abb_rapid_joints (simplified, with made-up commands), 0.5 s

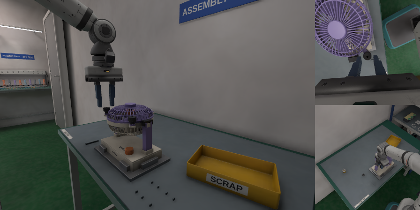R joints 23 6 114 0 60 89, 445 -163 178, -1 0 -100, -93 38 0, 30. Torso joints 372. Base. Camera 98 -593 275, 83 53 -19, 54 -84 1
MoveAbsJ [22.9,6.1,114.1,-0.1,60.0,89.2], v10, fine, tool0;
g_MoveTo 30.4;
Set_torso [371.8];
Set_base [0.0,0.0,0.0];

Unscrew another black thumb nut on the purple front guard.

MoveAbsJ [22.9,6.8,115.1,-0.1,58.4,89.3], v30, fine, tool0;
g_MoveTo 11.1;
